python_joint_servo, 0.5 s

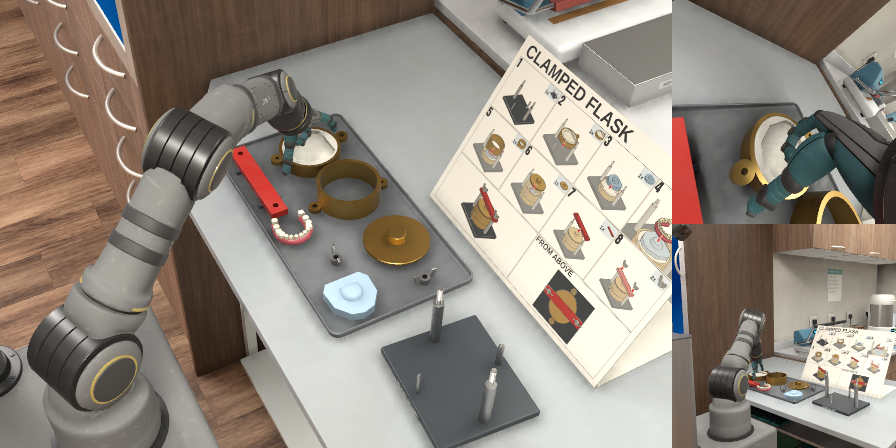R joints -21 43 25 82 -42 28 36, 513 356 22, -3 -2 -100, 86 51 -4, 73, tips 13 -14 102, 16 26 70, 3 118 96. Torso joints 529. Base. Camera 27 -698 1038, 32 62 -72, 89 -46 0
arm.servo_j([-0.361, 0.744, 0.435, 1.426, -0.739, 0.497, 0.636])
arm.gripper.move(0.073)
arm.move_thumb(0.013, -0.014, 0.102)
arm.move_index(0.016, 0.026, 0.070)
arm.move_middle(0.003, 0.118, 0.096)
torso.move(0.529)
base.move(0.000, 0.000, 0.000)

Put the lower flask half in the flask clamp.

arm.gripper.move(0.041)
arm.move_thumb(0.016, 0.012, 0.106)
arm.move_middle(0.003, 0.087, 0.108)
